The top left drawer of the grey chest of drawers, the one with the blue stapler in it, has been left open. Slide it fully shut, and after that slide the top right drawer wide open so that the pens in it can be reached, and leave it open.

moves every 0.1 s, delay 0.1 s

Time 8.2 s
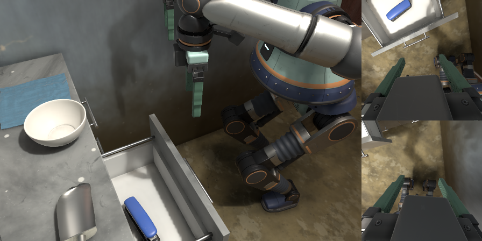C545 R489613461500600500486500599080e520565524 L505611376501600500485500599080e572567356

hold
R500503500 L500503500
R500509500e500509500 L500509500e500509500
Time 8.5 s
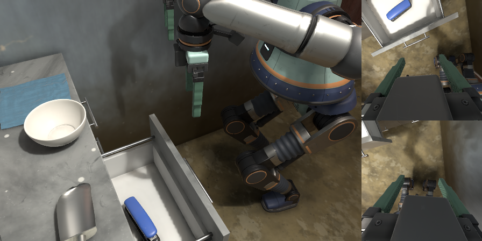C545 R489613460500600500486500599080e520565524 L505611376501600500485500599080e572567356

R500518500e500518500 L500518500e500518500
R500524500e500523500 L500524500e500523500
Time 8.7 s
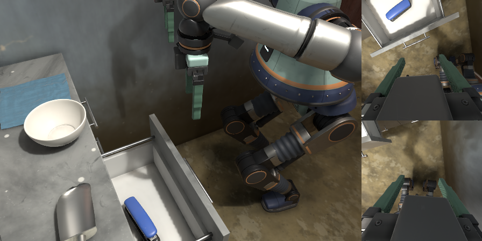C545 R489616461500600500486500599080e520567524 L505614376501600500485500599080e572568356

R500526500e499523501 L500526500e500524499
R500524500e499522501 L500524500e500523499
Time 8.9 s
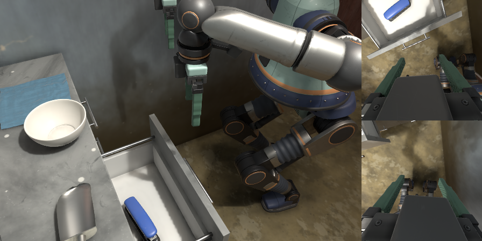C545 R489622461500600500486500599080e520572524 L505620377501600500485500599080e572573356

R500520500e500520500 L500520500e500520500
R500516500e501519499 L500516500e500518501
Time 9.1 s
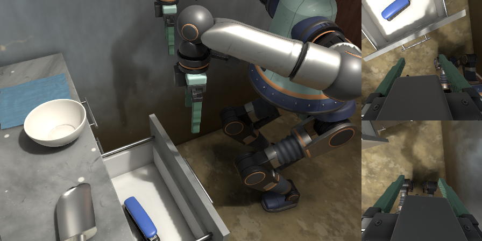C545 R489627460500600500486500599080e520577524 L505625376501600500485500599080e572579356

R500511500e502515498 L500511500e500515502
Re501507499
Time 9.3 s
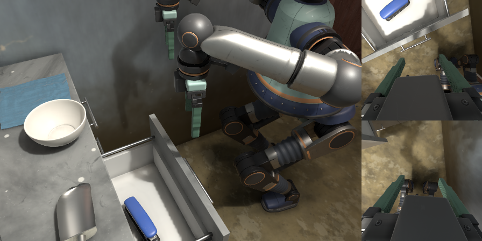C545 R489631461500600500486500599080e520581524 L505629376501600500485500599080e572583356

hold
hold
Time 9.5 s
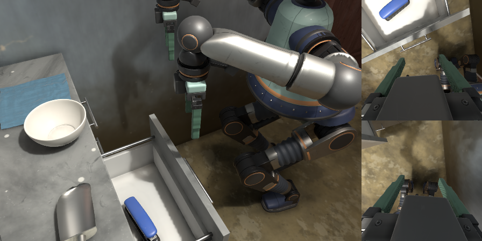C545 R489631460500600500486500599080e520583524 L505629376501600500485500599080e572584356

hold
hold
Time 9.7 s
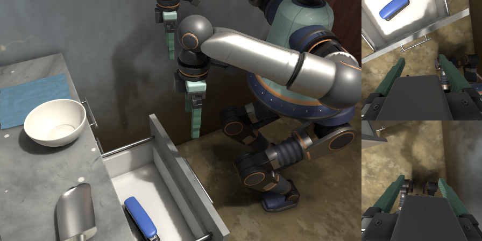C545 R489631460500600500486500599080e520583524 L505629377501600500485500599080e572584356

R500488501 L501507498499499504500
R500475501 L502515497497497509500
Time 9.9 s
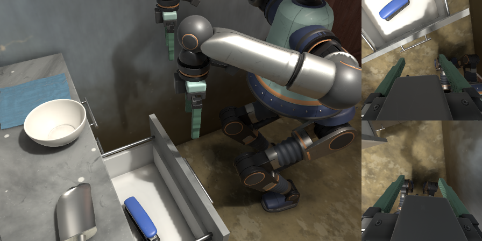C545 R489630461500600500486500599080e520583524 L505629376500600500485500599080e572584356

R501467500 L503522495496495513500
R500467500 L503527495495494516500
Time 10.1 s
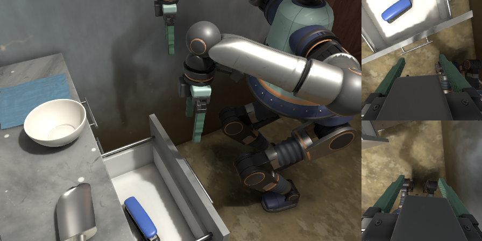C545 R489624461500600500486500599080e521581523 L505633376492600497482501598080e575586354

R500473500 L504528495495494517500
R500482500 L504528495495495517500
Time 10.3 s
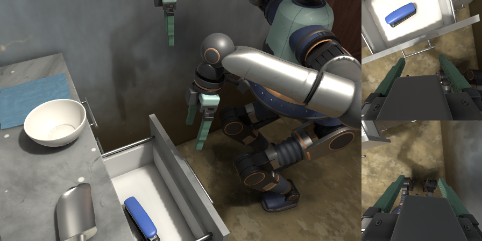C545 R489617461500600500486500599080e523578520 L506639374480598492477503597080e581590350

R500492500 L503528495495495516500
L503529495495494516500
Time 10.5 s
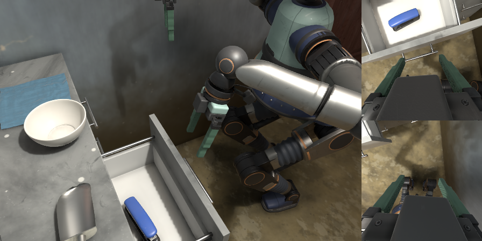C545 R489613461500600500486500599080e524577519 L507645373468594488473503596080e587596346

L503529495495494517500
L501528494495495517500
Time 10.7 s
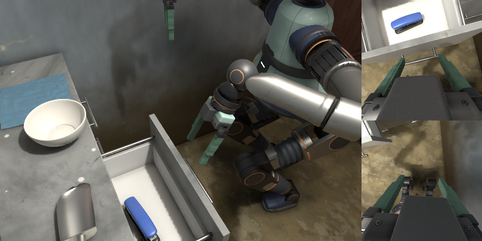C545 R489613461500600500486500599080e525576518 L508652372457589482468503595080e592601344

L499528492494494517500
R500500500 L496526491494494517500
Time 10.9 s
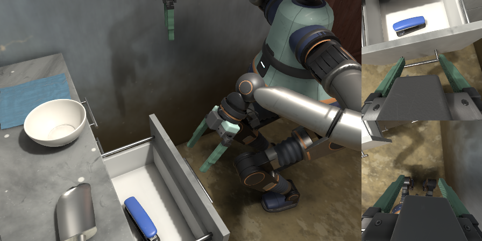C545 R489613461500600500486500599080e525576518 L508658370447581477464503593080e597607343

L491523490495494517500
L486518489495495515500
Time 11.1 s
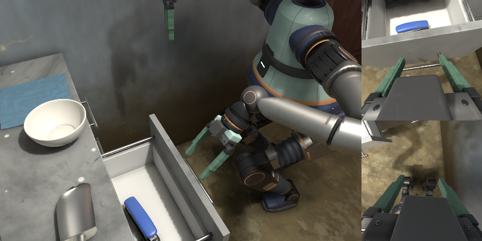C545 R489613461500600500486500599080e525576518 L507664369438573471459502591080e600610342

L482510490497497509500
L480502490499499504500e489501500
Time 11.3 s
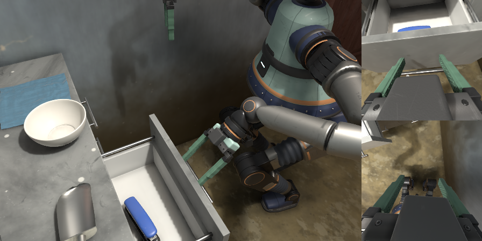C545 R489613461500600500486500599080e525576518 L503667366432566467456500590080e599612342

L474498486
L466498482
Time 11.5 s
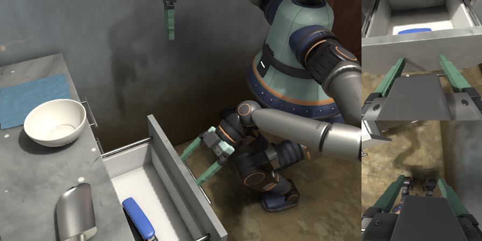C545 R489613461500600500486500599080e525576518 L499668364431564466455499589080e596612342

L460499480
L457499478
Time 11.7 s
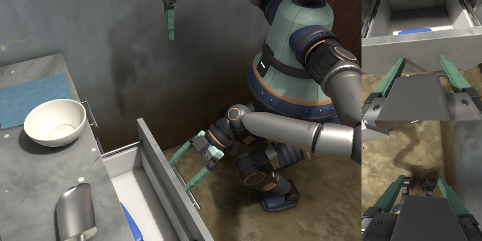C545 R489613461500600500486500599080e525576518 L491667360431564466455499589080e592611343

L455499477
L455499477499500500500e466491511
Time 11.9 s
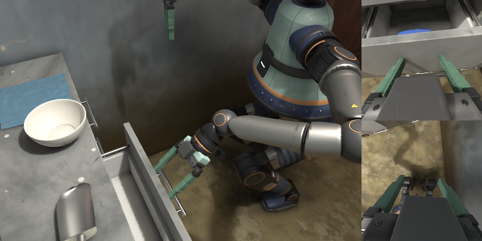C545 R489613461500600500486500599080e525576518 L481667355431564466455499589080e586609344

L458499479e468492512
L462499480e472495512
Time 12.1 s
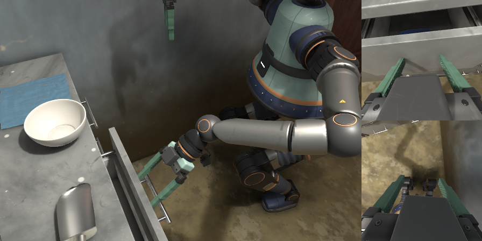C545 R489613461500600500486500599080e525576518 L472667351431564466455500589080e579608346

L472499485
L482500490
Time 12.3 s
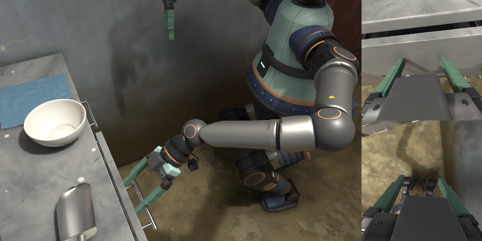C545 R489613461500600500486500599080e525576518 L464667347431564466455500590080e572606349

L492500495
hold
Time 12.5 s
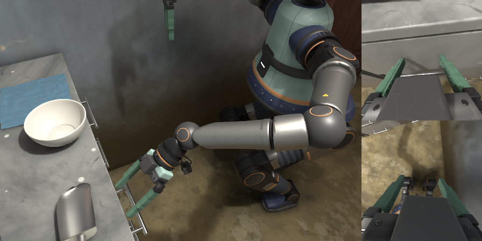C545 R489613461500600500486500599080e525576518 L461667345431564466455500590080e569606351

L500500500
hold
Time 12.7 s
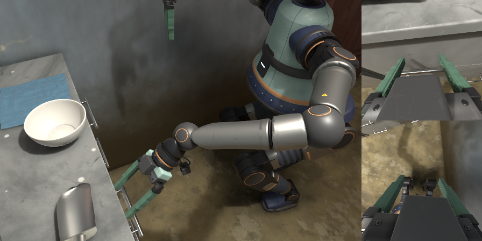C545 R489613461500600500486500599080e525576518 L460667345431564466455500590080e568606351

L501500501
L506500504
L512500509501500500500
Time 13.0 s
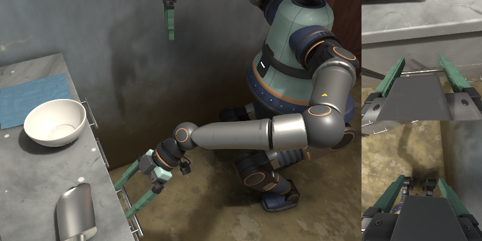C545 R489613461500600500486500599080e525576518 L460667345431564466455500590080e568606351

L515500520506497502500
L514501531511494503460
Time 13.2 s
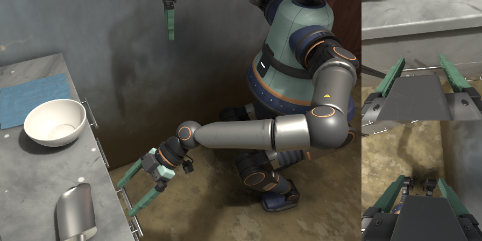C545 R489613461500600500486500599080e525576518 L463667347431564466456499590080e570606350

L510502538514493504460
L503502541515492505460
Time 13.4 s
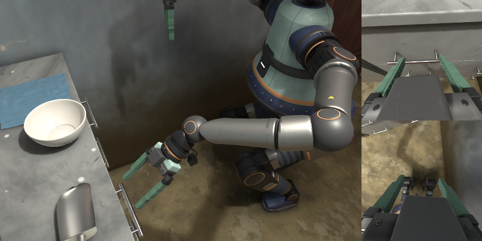C545 R489613461500600500486500599080e525576518 L466667354431565468452491587080e572607349

L497502541516492505465
L493501541516492505500e484500508
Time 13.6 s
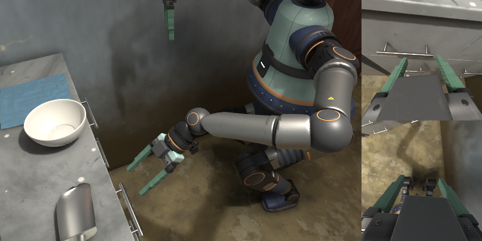C545 R489613461500600500486500599080e525576518 L467668362430566472447480582062e571608349

L490502541517492505500e480500511
L488501541516492505500
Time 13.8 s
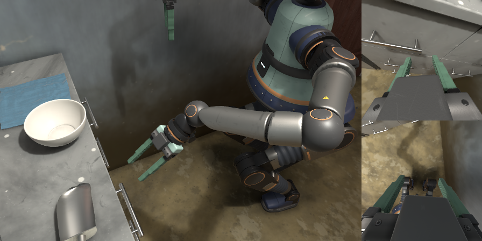C545 R489613461500600500486500599080e525576518 L466668371430567475443468576044e567608351

L486502540517492505500
L485501539516492505500
